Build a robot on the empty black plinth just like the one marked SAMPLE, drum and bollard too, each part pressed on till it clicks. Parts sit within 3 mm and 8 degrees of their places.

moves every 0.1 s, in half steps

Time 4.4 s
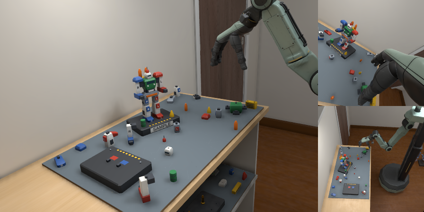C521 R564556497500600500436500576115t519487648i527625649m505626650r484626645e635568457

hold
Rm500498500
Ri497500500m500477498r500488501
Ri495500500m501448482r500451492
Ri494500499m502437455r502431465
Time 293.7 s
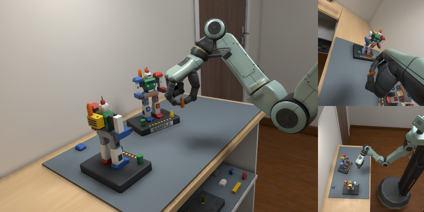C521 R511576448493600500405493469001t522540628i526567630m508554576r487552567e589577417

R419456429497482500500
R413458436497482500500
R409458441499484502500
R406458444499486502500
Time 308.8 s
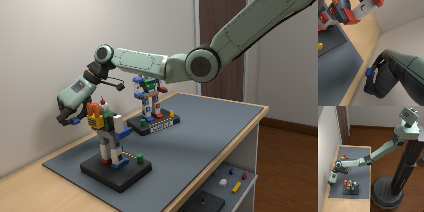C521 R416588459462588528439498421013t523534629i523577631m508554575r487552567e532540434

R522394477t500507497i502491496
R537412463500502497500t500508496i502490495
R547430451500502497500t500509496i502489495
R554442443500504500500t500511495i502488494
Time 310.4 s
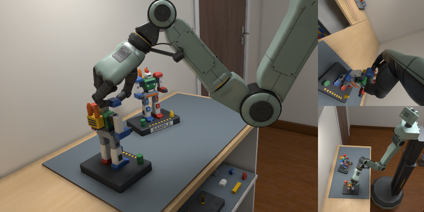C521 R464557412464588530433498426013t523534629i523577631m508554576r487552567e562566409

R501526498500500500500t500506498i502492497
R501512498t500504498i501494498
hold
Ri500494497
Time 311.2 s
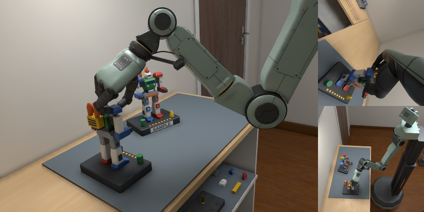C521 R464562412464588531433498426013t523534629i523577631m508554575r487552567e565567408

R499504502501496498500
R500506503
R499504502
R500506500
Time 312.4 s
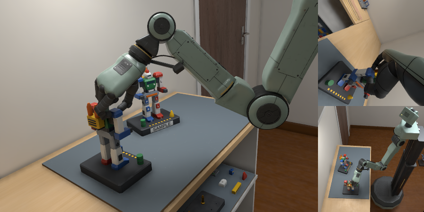C521 R464565412464588530434499425013t522534629i524577631m508554576r487552567e566567408

R500510500t500511495i502487494
R502516501502500501500t500512495i502485494
R502520501503500503500t501512495i503485493
R499524502
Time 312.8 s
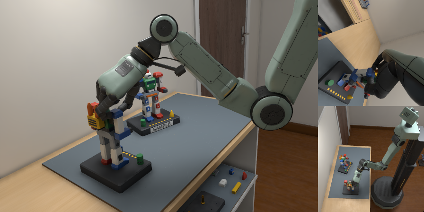C521 R464566412462587531434499425013t521534628i523578631m508554576r487552567e568568408

hold
R499518502
R499510502
R499502502498500496500
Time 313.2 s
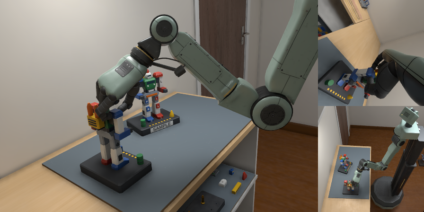C521 R464566412462587531434499425013t521534628i524578630m508554576r487552567e568568408

R499496502498500496500
R499492502
R500492500498498499500t501511495i501487494
Rt501509496i501489495m500500499
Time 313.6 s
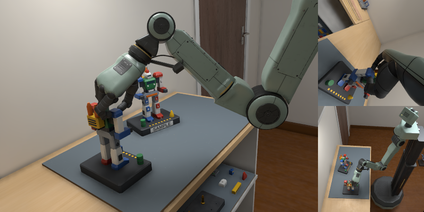C521 R464565412464588530435499424013t522534629i524577631m508554576r487552567e566567408

R500496500500500500500t501511495i502488494
Rt501512495i502486494
Rt501513494i502486493
Rt500510496i501489495
R503496500t500503498i501496498
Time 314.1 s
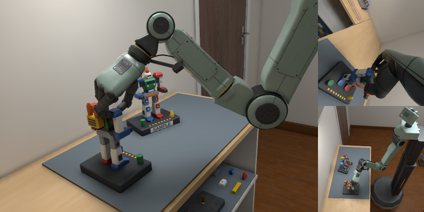C521 R464565412464588530435499424012t522534629i524577631m508554575r487552567e566567408

R503494500t501500500i501500500
Rt501499500i501501500
R501494498t500498500i500501500
R500490500i500502500
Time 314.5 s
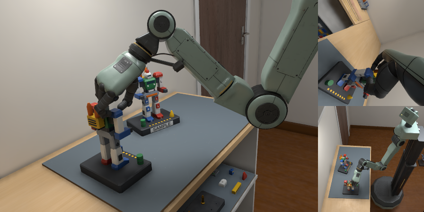C521 R464564412464588530435499424014t523533629i524578631m508554575r487552567e565567408

R500478500t499497500i499504500m500499504r500499503
R500448500t500494499i499507499m500499507r500498506
R500420500t500495500i499506499m500500507r500499506
R500412500m500500507r500499506
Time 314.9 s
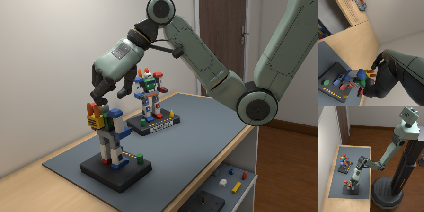C521 R464555412464588530435499424021t522528629i523584631m508553581r487550572e558564410

R500420500i499501500m500500507r500499505
R499438502r500498505
R499456502m500500503
R500474500
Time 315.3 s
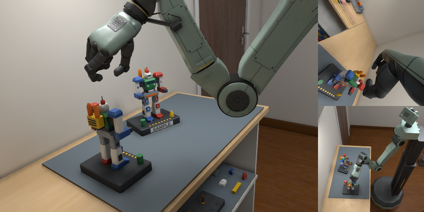C521 R464539412464588530435499424024t522526629i522586630m508553589r487548579e547558412

R500488500
R500496500
hold
hold
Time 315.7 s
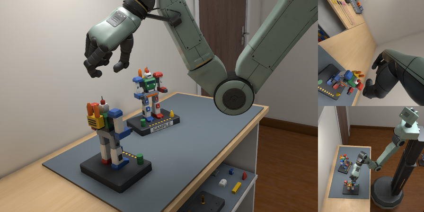C521 R464537412464588530435499424024t522526629i522586630m508553589r487548580e546557412

hold
hold
hold
hold
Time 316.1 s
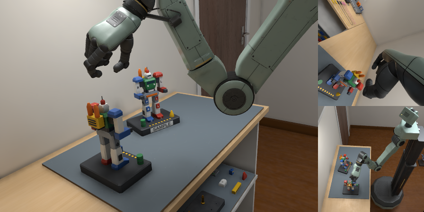C521 R464537412464588530435499424024t522526629i522586630m508553589r487548580e546557412

hold
hold
hold
hold
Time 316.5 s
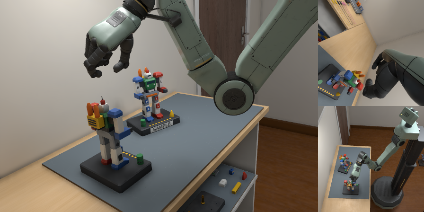C521 R464537412464588530435499424024t522526629i522586630m508553589r487548580e546557412

done
